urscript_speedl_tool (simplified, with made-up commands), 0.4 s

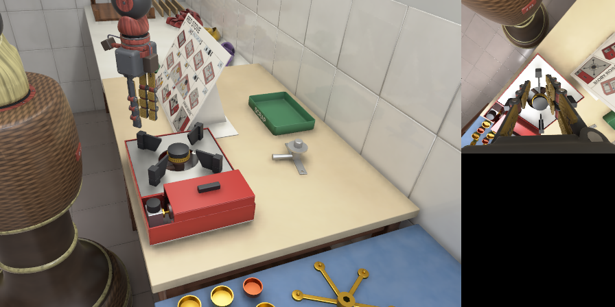R -194 471 801, 0 100 0, 41 0 91, 36. Base. Camera 632, 3 58 81, 100 -5 0

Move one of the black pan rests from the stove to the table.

speedl(in_tool([0.022, 0.005, 0.099, 0.00, 0.00, -0.02]), a=5)
rq_move(185)
set_base([0.000, 0.000, 0.000])
